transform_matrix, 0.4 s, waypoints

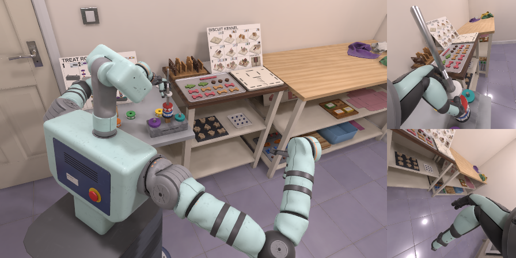R 430 -499 267, 0 0 -100, 100 0 0, 81, tips 13 -10 103, 18 89 104, 3 90 105. L 587 146 229, 9 -47 -88, -98 -22 1, 25, tips 14 -13 91, 13 -66 91, 6 -37 57. Base. Camera -288 -478 942, 67 35 -65, 52 -85 8
right matrix: 0.001 1.000 -0.002 0.430 1.000 -0.001 0.002 -0.499 0.002 -0.002 -1.000 0.267; gripper: 0.081; thumb: 0.013 -0.010 0.103; index: 0.018 0.089 0.104; middle: 0.003 0.090 0.105
left matrix: 0.197 -0.976 0.093 0.587 -0.855 -0.217 -0.471 0.146 0.480 0.013 -0.877 0.229; gripper: 0.025; thumb: 0.014 -0.013 0.091; index: 0.013 -0.066 0.091; middle: 0.006 -0.037 0.057
base: 0.000 0.000 0.000

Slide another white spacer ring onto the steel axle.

left matrix: 0.197 -0.976 0.094 0.587 -0.855 -0.218 -0.470 0.146 0.480 0.012 -0.877 0.173; gripper: 0.022; thumb: 0.014 -0.016 0.090; index: 0.013 -0.063 0.090
